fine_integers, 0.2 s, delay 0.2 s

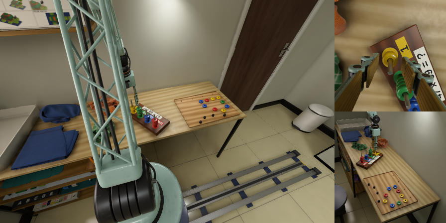R -7 -636 123, 0 0 -100, -100 1 0, 54. Base. Head -108 44. Camera -45 131 727, -22 -68 -69, -95 31 0
-659,-63650,12259,22083,-22304,-12,5356,0,0,0,-18826,7668

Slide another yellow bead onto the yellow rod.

-1902,-63499,20156,21206,-23183,-16,5414,4,-2,0,-18823,7669
